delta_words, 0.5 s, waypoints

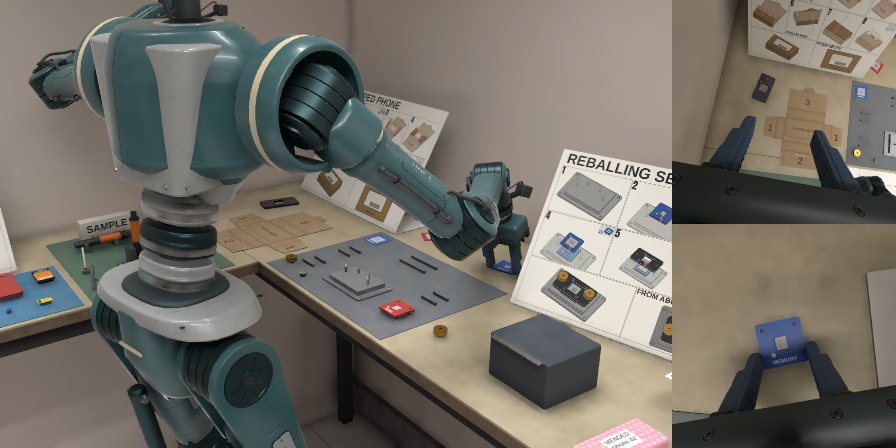R 327 625 1401, 23 94 24, 76 -2 -65, 47. L -251 301 1713, 43 86 26, 51 0 -86, 60. Base. Camera 638, -1 35 93, 100 2 0

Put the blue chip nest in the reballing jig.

R left 41 up 45 near 7 cw 2 close 6 L right 0
